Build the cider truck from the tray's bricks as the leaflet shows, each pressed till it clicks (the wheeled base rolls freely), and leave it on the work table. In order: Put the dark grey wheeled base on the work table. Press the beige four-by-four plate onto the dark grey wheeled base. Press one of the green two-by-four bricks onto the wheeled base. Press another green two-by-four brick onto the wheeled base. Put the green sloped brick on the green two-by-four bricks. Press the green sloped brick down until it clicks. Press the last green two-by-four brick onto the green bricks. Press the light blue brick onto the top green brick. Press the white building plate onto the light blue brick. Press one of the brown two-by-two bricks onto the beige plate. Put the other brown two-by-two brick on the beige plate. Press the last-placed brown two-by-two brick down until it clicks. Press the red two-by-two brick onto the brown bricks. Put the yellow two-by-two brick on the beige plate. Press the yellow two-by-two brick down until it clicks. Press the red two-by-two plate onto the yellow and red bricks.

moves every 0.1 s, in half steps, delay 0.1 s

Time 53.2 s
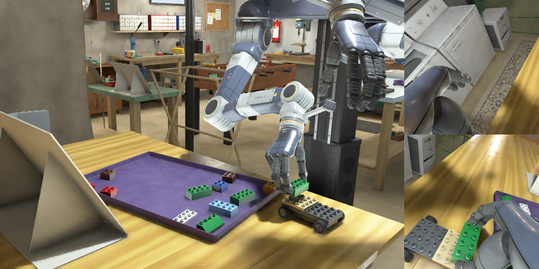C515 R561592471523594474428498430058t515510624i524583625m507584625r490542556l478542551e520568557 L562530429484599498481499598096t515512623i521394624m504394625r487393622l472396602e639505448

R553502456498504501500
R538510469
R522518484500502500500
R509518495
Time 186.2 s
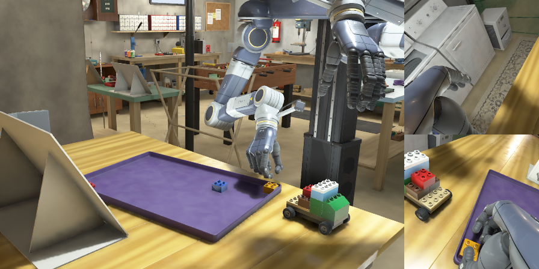C515 R550600503527594479443498418013t518527606i517567608m507543574r490540566l478539559e517582602 L562530429484599498481499598096t515512623i521394624m504394625r487393622l472396602e639505448

hold
hold
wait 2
R500504506
hold
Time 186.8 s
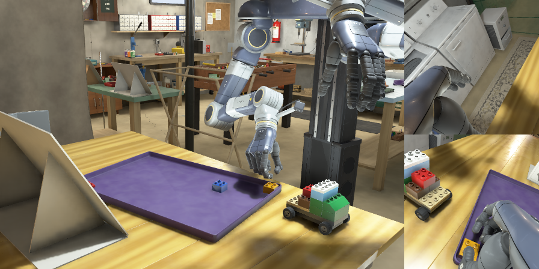C515 R550600503527594479443498418013t518527606i517567608m507543574r490540566l478539559e517582602 L562530429484599498481499598096t515512623i521394624m504394625r487393622l472396602e639505448

hold
R499504504
hold
R499504504
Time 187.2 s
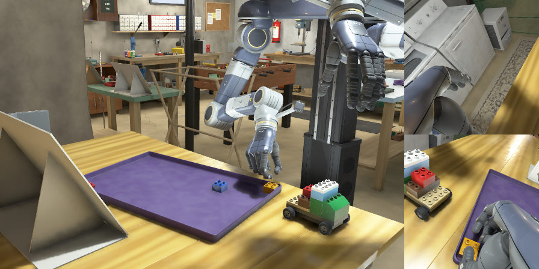C515 R550600503527594479443498418013t518527606i517567608m507543574r490540566l478539559e517582602 L562530429484599498481499598096t515512623i521394624m504394625r487393622l472396602e639505448

R499514503
R499524503
R499528503
R501528504
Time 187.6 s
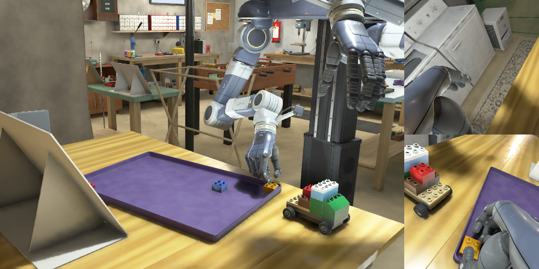C515 R550604503527594479443498418013t518527606i517567608m507543574r490540566l478539559e516582603 L562530429484599498481499598096t515512623i521394624m504394625r487393622l472396602e639505448

R501524504
R499518504
hold
Rt499500501
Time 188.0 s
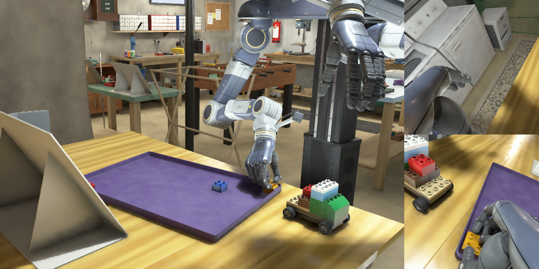C515 R550607503527594479443498418013t518527605i517567608m507543574r490540566l478539559e515582604 L562530429484599498481499598096t515512623i521394624m504394625r487393622l472396602e639505448

R501506502
hold
Rt499499502
Rt499503501i500496500
Rt499504501i500495500
Ri500499500
Rt500502500i501497498r500500499
Rt500504499i501495497m500500498r500501498l501501498
Rt500506498i501492496m500500497r500500497
